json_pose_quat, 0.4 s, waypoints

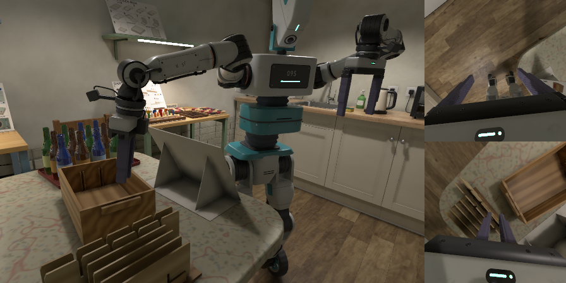R 362 -689 974, -7 -14 -99, -91 41 1, 22. L 439 37 1129, 0 0 -100, 0 -100 0, 128. Base. Camera 994 -726 1250, -87 39 -28, 40 92 4
{"right": {"position": [0.362, -0.689, 0.974], "rotation": [0.065, 0.540, -0.839, 0.039], "gripper": 0.022}, "left": {"position": [0.439, 0.037, 1.129], "rotation": [0.001, 1.000, 0.001, 0.000], "gripper": 0.128}, "base": [0.000, 0.000, 0.000]}

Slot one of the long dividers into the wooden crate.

{"right": {"position": [0.381, -0.704, 0.925], "rotation": [0.073, 0.710, -0.697, 0.072]}}
